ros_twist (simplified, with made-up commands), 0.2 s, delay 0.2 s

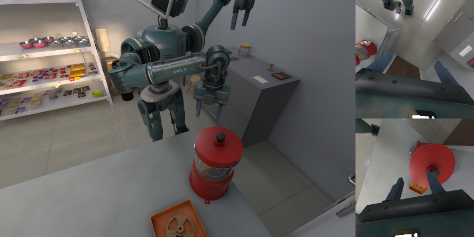R 525 -243 388, 1 -1 -100, 91 42 1, 60. L 317 269 578, 0 0 -100, 0 100 0, 110. Base. Camera 763 -653 775, -52 54 -66, 72 70 1

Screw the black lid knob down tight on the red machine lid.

right_twist: {linear: {x: -0.174, y: -0.003, z: 0.013}, angular: {x: 0.00, y: 0.00, z: 0.00}}
right_gripper: {position: 0.060}
left_twist: {linear: {x: 0.000, y: 0.000, z: 0.000}, angular: {x: 0.00, y: 0.00, z: 0.00}}
left_gripper: {position: 0.110}
cmd_vel: {linear: {x: 0.000, y: 0.000}, angular: {z: 0.00}}
